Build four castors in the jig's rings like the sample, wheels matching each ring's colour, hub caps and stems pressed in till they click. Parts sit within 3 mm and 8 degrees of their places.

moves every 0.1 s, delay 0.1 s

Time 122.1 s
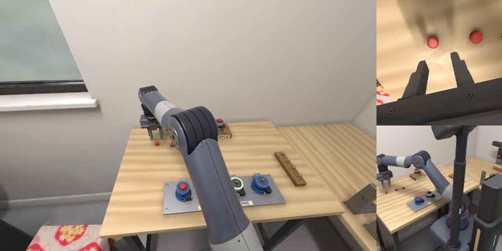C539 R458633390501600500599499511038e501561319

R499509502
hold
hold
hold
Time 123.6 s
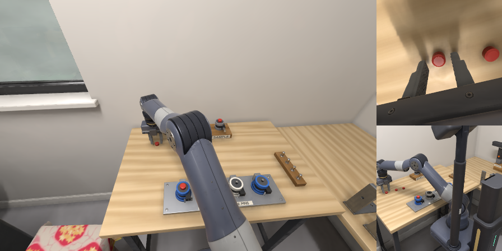C539 R456643393500600500599500511038e499564322

hold
hold
R501498500500500500462
hold
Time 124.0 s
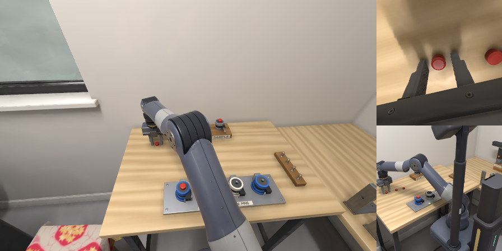C539 R456645392500600500599500511037e499565323

R501499499
hold
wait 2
R501498499
R502491498
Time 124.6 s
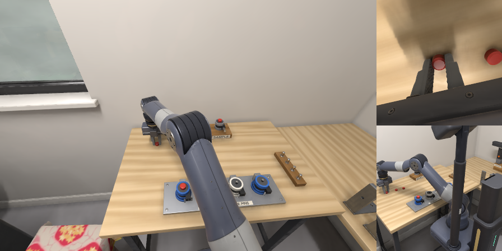C539 R456645393500600500599500511020e499565323

R505484494
R515481484
R524483474
R531485467
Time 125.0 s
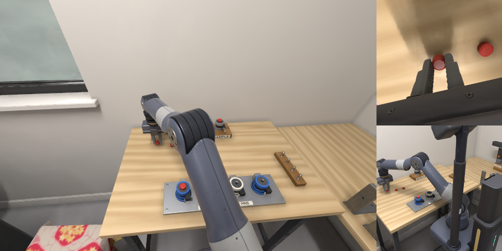C539 R459640389500600500599500511020e502560319

R534488463
R536489462
R536489461
R536489461
